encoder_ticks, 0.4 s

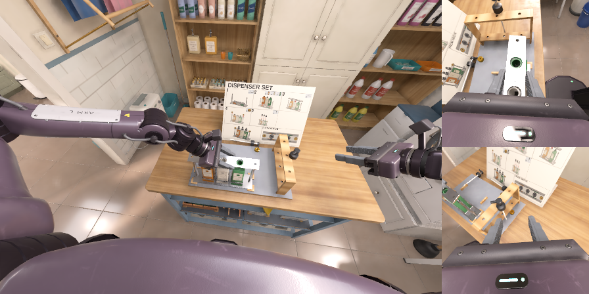R joints 139 114 -122 122 -66 13 -112, 448 -347 1133, 59 49 -65, 64 -77 0, 50. L joints 105 53 -121 124 -23 7 -116, 423 10 1055, 13 -73 -68, -98 1 -20, 39. Torso joints 808. Base. Camera 129 9 1512, 61 8 -79, 13 -99 0
3635,3349,655,3441,1296,2195,771,50,3246,2653,671,3459,1790,2125,731,39,808,0,0,2048

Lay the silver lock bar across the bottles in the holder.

3635,3350,655,3441,1295,2195,771,50,3234,2623,689,3394,1759,2239,801,1,808,0,0,2048
